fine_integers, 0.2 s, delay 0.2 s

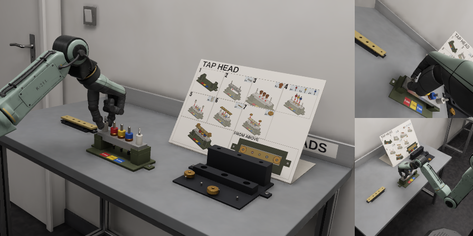R 577 58 89, 5 0 -100, 99 10 5, 3, tips 22 41 148, 21 71 150, 8 54 76, -13 52 68. Camera -70 -858 453, 69 66 -29, 71 -71 6
57709,5768,8928,20800,23078,473,315,2207,4055,14769,2129,7123,14974,795,5438,7609,-1340,5217,6770

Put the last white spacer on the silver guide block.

57699,5767,8924,20800,23077,474,490,2204,3943,14774,2123,7257,14991,791,5400,7634,-1339,5226,6772
